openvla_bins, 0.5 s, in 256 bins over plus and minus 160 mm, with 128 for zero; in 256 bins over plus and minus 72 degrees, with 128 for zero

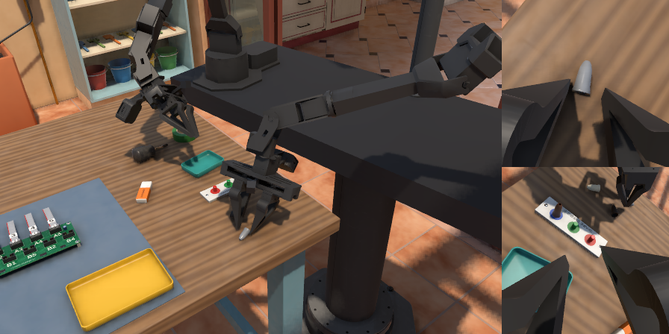R -126 -71 939, 56 82 -8, -19 3 -98, 27. L -7 108 829, -24 95 22, -84 -32 44, 27. Camera 575, -4 -82 -57

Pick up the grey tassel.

128 128 128 128 128 128 105 128 128 128 128 128 128 11
